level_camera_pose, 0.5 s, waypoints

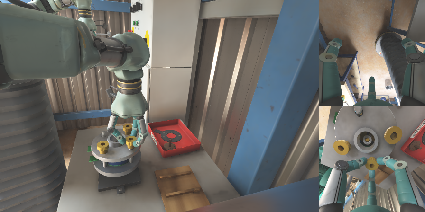R -67 300 396, 0 100 0, 95 0 31, 26, tips 0 -21 146, 18 11 146, -18 11 145. L -372 133 953, 0 100 0, 71 0 -71, 142, tips 0 82 147, 71 -41 147, -71 -41 147. Base. Camera 462, 2 43 90, 100 -5 0
R483575349500600500595500531026t500500500i500500500m500500500 L407533488500600500571500429142t500500500i500500500m500500500 B500500500

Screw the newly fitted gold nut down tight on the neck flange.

R483575349500600500594500466011t500514494i483490491m517490491
